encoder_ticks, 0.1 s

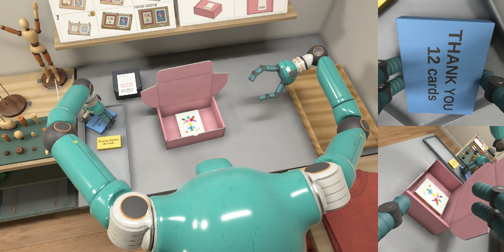R joints 46 56 -18 71 130 -97 -35, 469 -246 1019, -17 92 -35, 66 37 65, 65, tips 0 -42 146, 12 40 147, -12 41 146. L joints 82 54 -97 53 111 -60 -119, 587 363 807, 7 -7 -100, 65 76 -1, 74, tips 0 47 145, 12 -44 146, -12 -44 147. Torso joints 482. Base. Camera -192 150 1944, 51 -11 -85, -20 -98 1
2575,2683,1846,2852,3525,948,1648,65,0,-42,146,12,40,147,-12,41,146,2982,2660,940,2654,3308,1369,694,74,0,47,145,12,-44,146,-12,-44,147,482,0,0,2048

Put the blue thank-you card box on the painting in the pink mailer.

2574,2683,1846,2852,3525,948,1648,66,0,-42,146,12,40,147,-12,41,146,3014,2704,934,2745,3287,1363,773,59,0,34,144,12,-34,145,-12,-33,146,483,0,0,2048
